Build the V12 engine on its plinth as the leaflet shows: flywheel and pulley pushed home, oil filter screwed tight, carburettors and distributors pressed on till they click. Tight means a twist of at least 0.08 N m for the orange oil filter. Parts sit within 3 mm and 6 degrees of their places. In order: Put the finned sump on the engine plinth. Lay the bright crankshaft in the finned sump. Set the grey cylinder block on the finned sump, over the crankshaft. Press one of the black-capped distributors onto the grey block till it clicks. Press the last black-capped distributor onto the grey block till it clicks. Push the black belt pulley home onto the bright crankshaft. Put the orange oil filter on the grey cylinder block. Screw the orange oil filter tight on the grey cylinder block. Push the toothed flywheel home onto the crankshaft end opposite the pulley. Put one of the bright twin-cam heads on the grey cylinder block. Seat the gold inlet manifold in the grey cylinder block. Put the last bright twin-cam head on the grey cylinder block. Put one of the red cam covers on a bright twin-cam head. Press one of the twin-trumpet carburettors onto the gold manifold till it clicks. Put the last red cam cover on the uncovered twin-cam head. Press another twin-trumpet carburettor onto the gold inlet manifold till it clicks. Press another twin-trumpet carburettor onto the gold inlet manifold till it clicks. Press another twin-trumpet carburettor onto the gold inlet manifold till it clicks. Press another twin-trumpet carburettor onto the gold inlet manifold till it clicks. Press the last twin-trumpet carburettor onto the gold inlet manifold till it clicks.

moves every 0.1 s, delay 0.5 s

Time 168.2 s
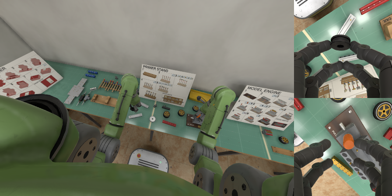C560 R593674320500600500574500567040t518472646i518528647m482528647r482472647e562639254 L480668334499600500431499572026t518517646i518475647m482494644r482507644e458625263

R453519503500473501500
R453520502500473501500
R453519503501473501500
R453519503501473501500
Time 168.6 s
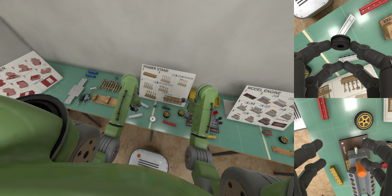C560 R570676322500600499535501594062t518461646i518538647m482538646r482462646e555640251 L480668334499600500431499572026t518517646i518475647m482494644r482507644e459625263

R453519503501473501500
R454520502500472501500
R455519502500473501500
R457518503501475501500
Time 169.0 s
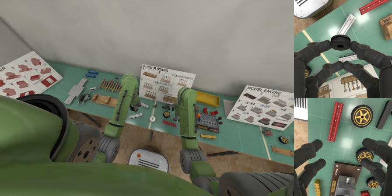C560 R549685324500600498495502600062t518461646i518539647m482539646r482461646e551643250 L480668334499600500431499572026t518517646i518475647m482494644r482507644e458625263

R463515502501479501500
R471511502501483501500
R483507501501489501500
R494503499
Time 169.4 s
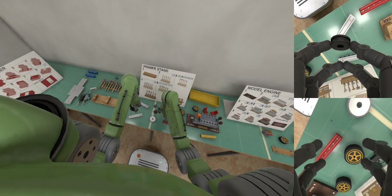C560 R529693325501600498455502589062t518461646i518539647m482539646r482461646e546643253 L480668334499600500431499572026t518517646i518475647m482494644r482507644e459625263

hold
hold
hold
hold
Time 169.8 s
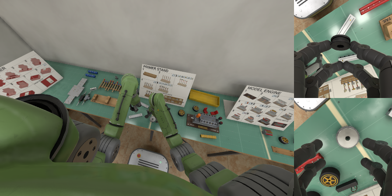C560 R515699327501600499431502573062t518461646i518539647m482539646r482461646e542643256 L481668334499600500431499572026t518517646i518475647m482494644r482507644e459625263

hold
R500500500
hold
R501499500
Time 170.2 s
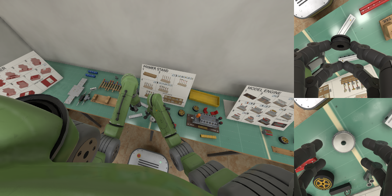C560 R514700327501600499430501571062t518461646i518539647m482539646r482461646e542643255 L480668334499600500431499572026t518517646i518475647m482494644r482507644e459625263

hold
hold
R504510503
R508520507
R508522506
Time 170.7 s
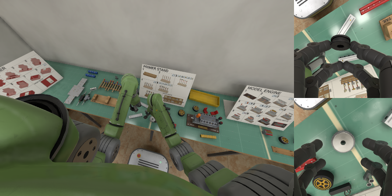C560 R514700327501600499430501572062t518461646i518539647m482539646r482461646e542643256 L481668334499600500431499572026t518517646i518475647m482494644r482507644e459625263

R505518504 Lt500491497
R503515501
R502513500
R501507499
hold
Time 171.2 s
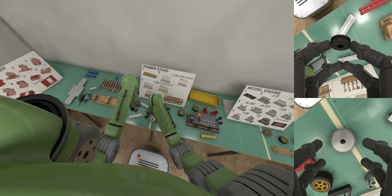C560 R516706329501600499430501572062t518461646i518539647m482539646r482461646e542643258 L481668334499600500431499572026t518517646i518475647m482494644r482507644e459625263

hold
R500501499
hold
Ri500501500
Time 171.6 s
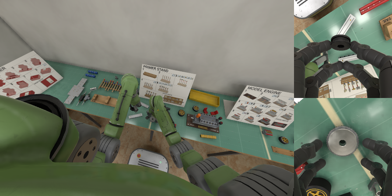C560 R517712330501600499430501572062t518461646i518539647m482539646r482461646e542643258 L480668334499600500431499572026t518517647i518475646m482494644r482507644e459625263

hold
R500501498t500503500i500498500m500497500r500503500
Rt500508500i500492500m500492500r500508500
Rt500512500i500488500m500488500r500512500
Rt500512500i500488500m500488500r500512500
Rt500499500i500488500m500488500r500512500
Ri500501500m500488500r500512500
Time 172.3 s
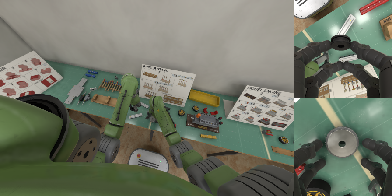C560 R517712330500600500430500572061t518461646i518538646m482538646r482462646e542643258 L480668334499600500431499572026t518517647i518475646m482494644r482507644e459625263

Rt500504499i500496499m500498499r500502499
Rt500511498i500493498m500496498r500504498
Ri500490498m500498498r500503498
Ri500489498m500496498
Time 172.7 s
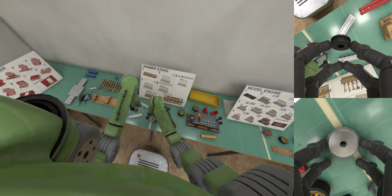C560 R517712330500600500430500572048t518469647i518533647m482526646r482474647e543643258 L481668334499600500431499572026t518517647i518475646m482494644r482507644e459625263

R501498498m500497499
R502486498
R504473498500501500500i500488498
R515467494500506500500
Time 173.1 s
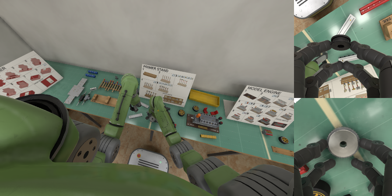C560 R517712330500600500430500572047t518470647i518533646m482520645r482480645e542643258 L480668334499600500431499572026t518517647i518475646m482494644r482507644e459625263

R527469489499511500500
R536471486499515500500
R540472485500517499500
R541473484500517499500
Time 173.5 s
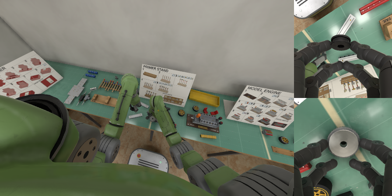C560 R518708330500600500430500572047t518470647i518533646m482518644r482482645e543643257 L481668334499600500431499572026t518517647i518475646m482494644r482507644e459625263

R541473484499517500500
R541473484499517500500
R541473484499517499500
R541473484499517499500
